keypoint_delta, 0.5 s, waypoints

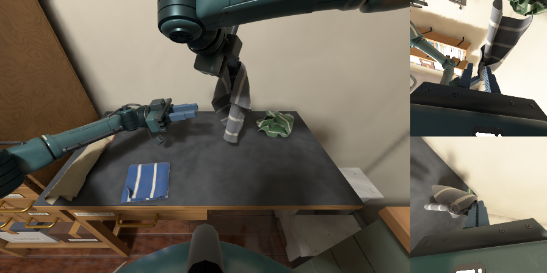R 69 135 426, 48 53 70, 29 -85 44, 2. L -35 264 402, 97 -21 -10, 10 2 99, 26. Base. Head 0 42. Camera 1289, 0 67 74, 100 0 0

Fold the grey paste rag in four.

R500500500499504498501496501 L563500511492473481488474491
